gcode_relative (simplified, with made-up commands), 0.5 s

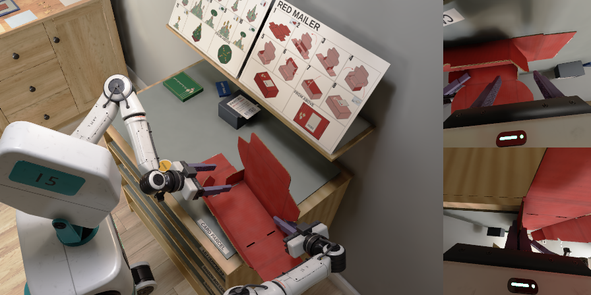R 621 -84 47, -8 85 -52, -100 -7 4, 2. L 508 120 92, 86 5 -51, -7 100 -3, 90. Base. Camera 188 -565 1190, 27 57 -78, 90 -44 -1

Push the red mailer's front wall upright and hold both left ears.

T1 G91 G1 X0.0 Y0.0 Z0.0 A0.0 B0.0 C0.0 S0.0
T2 G91 G1 X25.5 Y1.9 Z-58.0 A1.5 B-2.5 C-0.8 S90.2
